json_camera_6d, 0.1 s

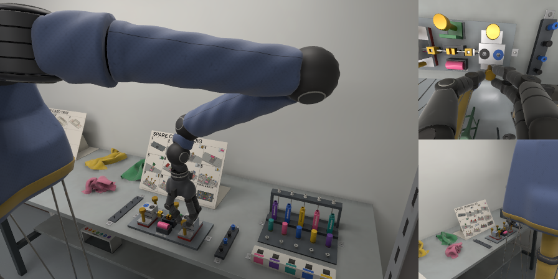R -96 291 990, 2 93 38, 90 14 -41, 12, tips 0 -17 175, 15 17 177, -15 17 177. Base. Camera 1543, -3 -92 -38
{"arm": {"position": [-0.096, 0.291, 0.990], "rotation": [0.430, -0.347, 0.834, 0.903, 0.143, -0.406], "gripper": 0.012, "thumb": [0.000, -0.017, 0.175], "index": [0.015, 0.017, 0.177], "middle": [-0.015, 0.017, 0.177]}, "base": [0.000, 0.000, 0.000]}

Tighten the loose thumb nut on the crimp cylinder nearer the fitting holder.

{"arm": {"position": [-0.095, 0.290, 0.991], "rotation": [0.771, -0.253, 0.585, 0.637, 0.280, -0.718], "gripper": 0.000, "thumb": [0.000, 0.002, 0.167], "index": [0.015, 0.002, 0.172], "middle": [-0.015, 0.001, 0.171]}, "base": [0.000, 0.000, 0.000]}
